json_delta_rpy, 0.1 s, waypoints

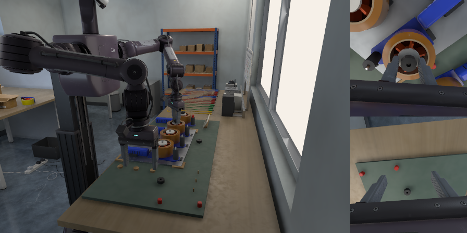R 441 -423 179, 0 0 -100, -100 0 0, 84. L 404 217 94, 0 0 -100, -70 71 0, 36. Base. Camera 698 -1017 551, -22 92 -32, 97 23 -1

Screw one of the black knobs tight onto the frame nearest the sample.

{"right": {"position": {"x": 0.0, "y": 0.2, "z": -0.1}, "rotation": {"roll": -0.2, "pitch": 0.0, "yaw": 0.0}}, "left": {"position": {"x": -0.5, "y": 0.1, "z": 0.0}, "rotation": {"roll": -0.1, "pitch": 0.0, "yaw": 38.5}}, "base": {"forward": 0.0, "left": -0.8, "turn_left": 0.0}}
